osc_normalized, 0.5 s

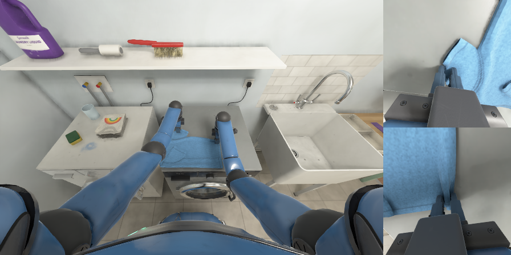R 585 -170 14, 0 0 -100, 100 -2 0, 18. L 676 96 15, 1 0 -100, -100 2 -1, 14. Base. Camera 105 0 741, 63 0 -77, 0 -100 0

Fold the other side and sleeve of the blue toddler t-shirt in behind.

[-0.036, 0.000, 0.006, -0.001, 0.010, 0.000, 0.90, -0.035, -0.001, 0.000, -0.007, 0.009, 0.000, 1.00, 0.000, 0.000, 0.000]
